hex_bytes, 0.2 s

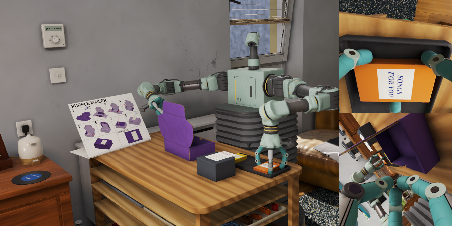R -40 397 1914, 48 50 -72, 58 44 69, 6, tips 0 -11 147, 9 5 146, -9 5 146. L 393 547 1441, 0 100 0, -30 0 -95, 82, tips 0 47 146, 41 -19 146, -47 -28 147. Base. Camera 1312, -1 20 98, 100 6 0

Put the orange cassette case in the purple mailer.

800800800800800800F558008008008008008008008008007F37FA72780080080086980080D8098027F38007F28137FF800800800
